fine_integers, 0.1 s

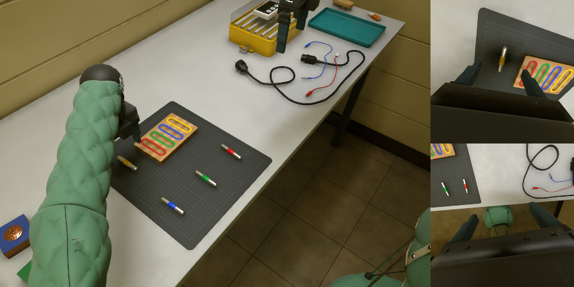R 607 -208 286, 0 0 -100, 0 -100 0, 110. L 874 156 64, 0 0 -100, -9 -100 0, 87. Camera 384 504 710, 35 -57 -75, -85 -52 0
60678,-20808,28603,31411,3,-33,11000,87443,15646,6425,31358,-1484,-12,8653

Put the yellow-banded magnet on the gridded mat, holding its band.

60679,-20820,28581,31409,2,-19,11000,87382,15610,11004,31367,-1483,-24,10954
